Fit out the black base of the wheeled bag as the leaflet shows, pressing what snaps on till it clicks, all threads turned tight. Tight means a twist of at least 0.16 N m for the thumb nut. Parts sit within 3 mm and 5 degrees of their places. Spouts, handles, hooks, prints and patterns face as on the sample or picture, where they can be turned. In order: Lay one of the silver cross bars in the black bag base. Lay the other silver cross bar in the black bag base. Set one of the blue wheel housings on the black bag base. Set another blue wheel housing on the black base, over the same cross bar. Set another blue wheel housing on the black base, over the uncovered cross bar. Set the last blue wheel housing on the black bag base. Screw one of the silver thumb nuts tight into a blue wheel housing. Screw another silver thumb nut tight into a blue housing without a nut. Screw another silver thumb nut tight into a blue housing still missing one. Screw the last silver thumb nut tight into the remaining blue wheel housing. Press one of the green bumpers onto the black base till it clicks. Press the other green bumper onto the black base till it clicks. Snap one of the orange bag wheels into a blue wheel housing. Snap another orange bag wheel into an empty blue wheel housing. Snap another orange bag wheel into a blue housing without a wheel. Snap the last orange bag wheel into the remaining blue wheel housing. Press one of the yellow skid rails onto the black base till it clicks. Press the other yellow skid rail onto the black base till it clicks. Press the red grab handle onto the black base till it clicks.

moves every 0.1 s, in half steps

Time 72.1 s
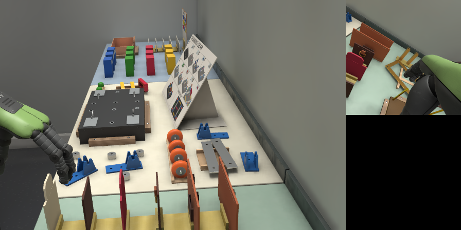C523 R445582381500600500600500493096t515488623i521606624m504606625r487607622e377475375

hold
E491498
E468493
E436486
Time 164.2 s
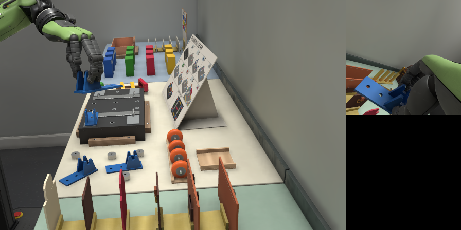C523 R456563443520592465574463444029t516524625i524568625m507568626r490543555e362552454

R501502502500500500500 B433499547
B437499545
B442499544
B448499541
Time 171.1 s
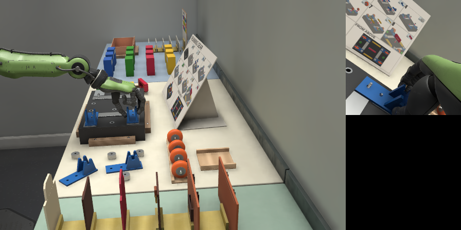C523 R467622534524597500597476509033t515522624i524570625m506569626r490543555e362566518

Rt500496500i500504500m500504500
Rt500497500i500504500m500505500r500498505
Rr500499505
Rr500499505
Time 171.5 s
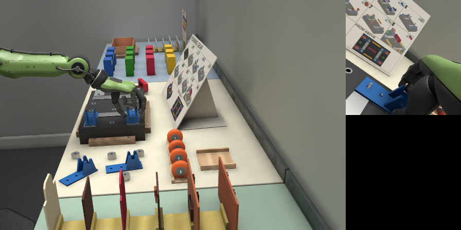C523 R468622534524597500597476509041t515519624i524575625m506575626r490541559e362566518

Ri500501500r500499505
Rr500499505
hold
Rr500500502
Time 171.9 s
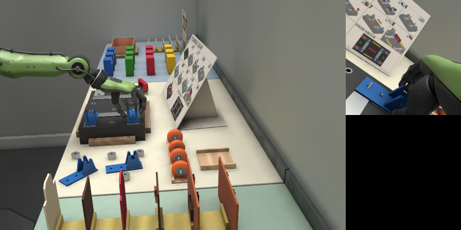C523 R467622534524597500597476509042t515518624i524575625m506575626r490540565e362566518

hold
hold
R500484502
R499470496500502500500
R490462467503512505500
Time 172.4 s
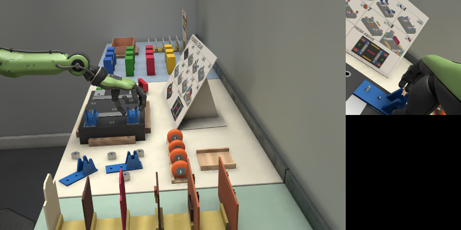C523 R468618534524597500597476509042t515518624i524575625m506575626r490540566e361566518

R478462435507524511500
R466470414509532512500
R460480405512536514500
R458484403510540514500
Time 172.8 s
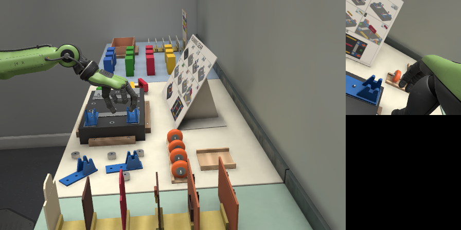C523 R462613520517598502598483490042t515518624i524575625m506575626r490540566e356568507

R455480402509542512500
R452476405508542508500
R448472408506544507500
R445466411506546507500
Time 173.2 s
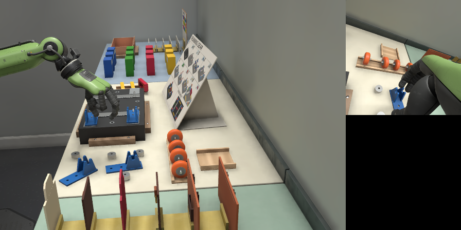C523 R450607497510599505589493456042t515518624i524575625m506575626r490540566e350568493

R444462415503546505500
R444458421502546501500
R445458429502544500500
R457466449500534498500
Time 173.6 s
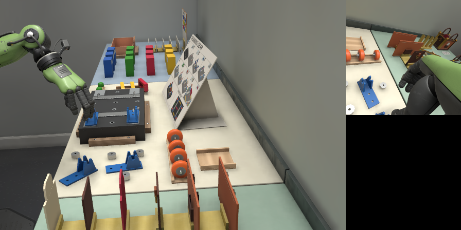C523 R438599481511599504570495429042t515518624i524575625m506575626r490540566e344565480

R472476468500520500500
R488488484498510500500
hold
hold
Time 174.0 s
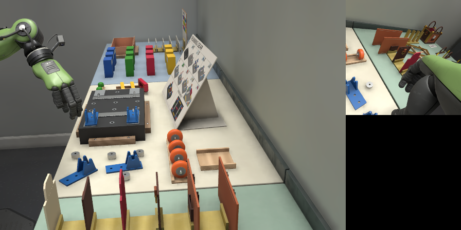C523 R435596476512599503562495422042t515518624i524575625m506575626r490540566e342564476

hold
B502500504
B509500516
B518501533
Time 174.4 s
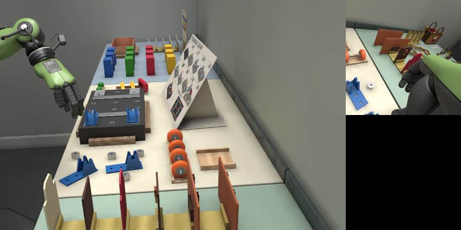C523 R437595479512599503564495423042t515518624i524575625m506575626r490540566e345564477

R507502505 B527501549
R509504506 B533502560
R505502505 B536502565
R500498504500500500500 B536502566
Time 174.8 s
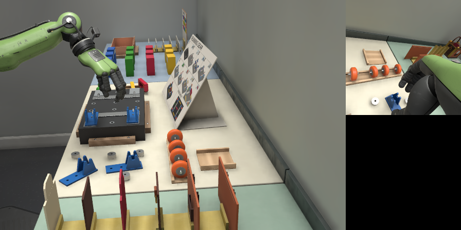C523 R458596505511599505574495433042t515518624i524575625m506575626r490540566e370564492

B534502561
R496498500 B529502554
B522501539
B512500521
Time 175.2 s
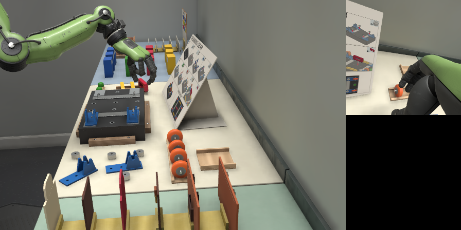C523 R478596540510599506585495447042t515518624i524575625m506575626r490540566e392564510

R495498493
hold
hold
hold
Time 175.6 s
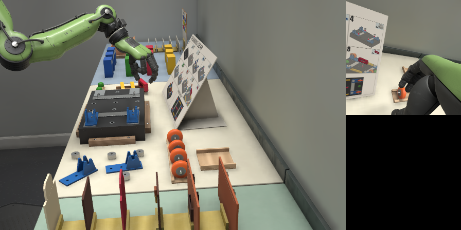C523 R479595543510599507586495449042t515518624i524575625m506575626r490540566e393564510

hold
hold
hold
hold
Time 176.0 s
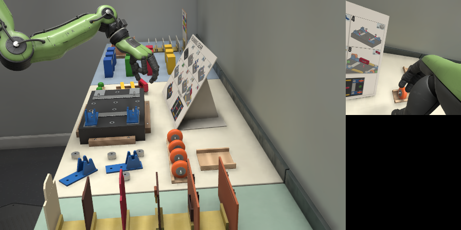C523 R479596543510599506586495449042t515518624i524575625m506575626r490540566e393564511

R499508490502506500500
R499520478502512500500
R497534455504522498500
R493544437506530497500
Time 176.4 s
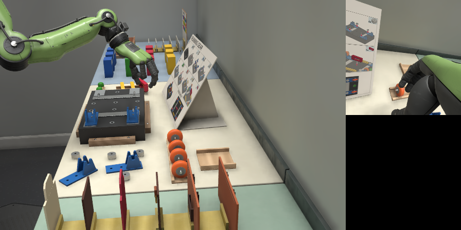C523 R479600538511599507581496442042t515518624i524575625m506575626r490540566e392563508

R491550422506536497500
R490550416505538495500
R488546412505538493500
R487542410503536490500
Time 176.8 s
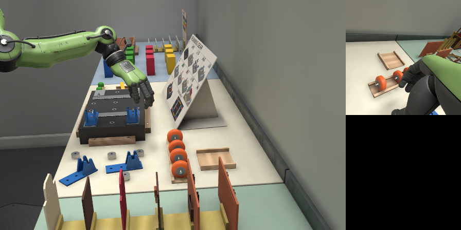C523 R477610521517598508562496422042t515518624i524575625m506575626r490540566e388561500

R485538408503536490500
R483534407503536490500
R481528407501536488500
R481526407501534488500
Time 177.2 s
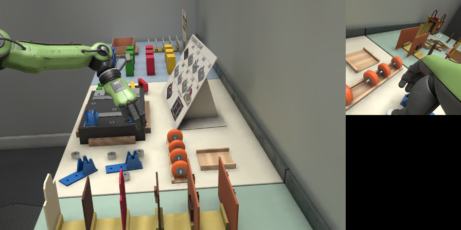C523 R474618501526596505539494408042t515518624i524575625m506575626r490540566e385557492

R482526411501530488500
R483526421501526488500
R488528450503516494500
R496526481504506500500
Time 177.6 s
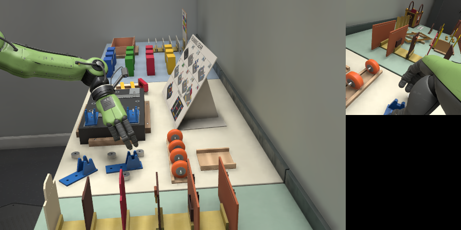C523 R471624485534594501521493402042t515518624i524575625m506575626r490540566e383555488

R500516500
hold
R500498502500500500500
R500498500
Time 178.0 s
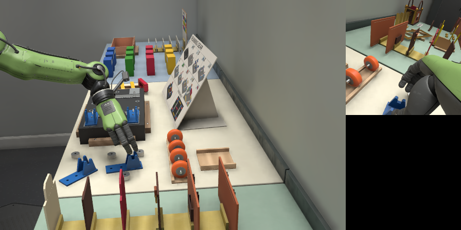C523 R471626485533594501521494402042t515518624i524575625m506575626r490540566e383556490

hold
hold
R500508498
R500520496502498502500
